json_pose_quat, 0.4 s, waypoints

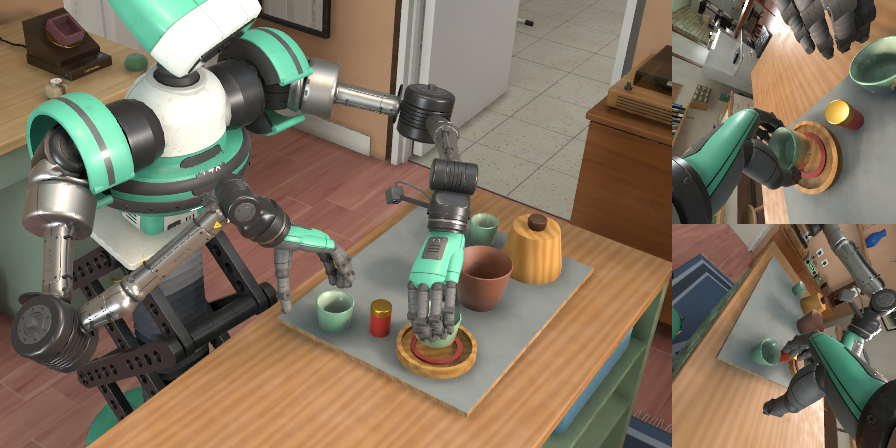R 414 -56 985, 28 -2 -96, 8 100 1, 85, tips 15 -3 125, 21 97 125, 4 97 126, -12 98 122, -27 94 107. L 574 57 957, 28 5 -96, -21 98 -1, 61, tips 16 -9 124, 21 -85 125, 4 -85 126, -12 -80 122, -27 -82 109. Base. Camera 1215 -888 1877, -56 62 -55, 73 69 3
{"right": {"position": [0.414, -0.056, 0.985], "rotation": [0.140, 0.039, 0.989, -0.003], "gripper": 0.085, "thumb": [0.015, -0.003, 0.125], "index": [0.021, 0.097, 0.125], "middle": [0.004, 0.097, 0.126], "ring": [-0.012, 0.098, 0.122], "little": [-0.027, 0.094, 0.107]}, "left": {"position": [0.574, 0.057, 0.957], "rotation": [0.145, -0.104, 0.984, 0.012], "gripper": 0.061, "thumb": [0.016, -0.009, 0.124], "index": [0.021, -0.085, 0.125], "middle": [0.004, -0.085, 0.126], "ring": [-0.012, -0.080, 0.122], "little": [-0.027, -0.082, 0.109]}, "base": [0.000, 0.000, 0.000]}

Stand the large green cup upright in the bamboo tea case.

{"right": {"position": [0.414, -0.056, 0.986], "index": [0.021, 0.096, 0.126], "little": [-0.028, 0.098, 0.106]}, "left": {"position": [0.574, 0.057, 0.951], "rotation": [0.148, -0.105, 0.983, 0.010], "gripper": 0.046, "thumb": [0.016, -0.024, 0.123], "index": [0.021, -0.076, 0.124], "middle": [0.004, -0.082, 0.125], "ring": [-0.012, -0.080, 0.121], "little": [-0.027, -0.082, 0.110]}}
